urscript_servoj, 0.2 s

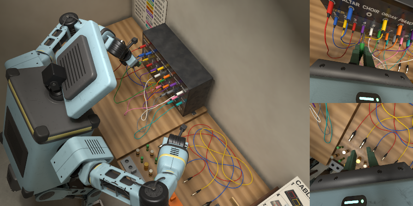R joints -22 119 31 118 102 -43 -1, 474 -306 175, 26 27 -93, 70 -71 -1, 30. L joints 114 41 -83 115 62 -88 75, 548 166 255, 53 2 -85, 4 -100 1, 13. Torso joints 437. Base. Camera 10 -743 1519, 32 43 -84, 84 -53 5
servoj([-0.3922, 2.0809, 0.5331, 2.0560, 1.7727, -0.7425, -0.0260]) # right
rq_move(186) # right
servoj([1.9810, 0.7178, -1.4527, 2.0109, 1.0801, -1.5327, 1.3174]) # left
rq_move(226) # left
set_torso([0.437])
set_base([0.000, 0.000, 0.0000])

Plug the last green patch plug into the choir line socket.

servoj([-0.3952, 2.0813, 0.5328, 2.0551, 1.7727, -0.7405, -0.0270]) # right
servoj([1.9532, 0.6887, -1.4956, 1.9053, 0.9970, -1.4248, 1.2552]) # left
rq_move(255) # left
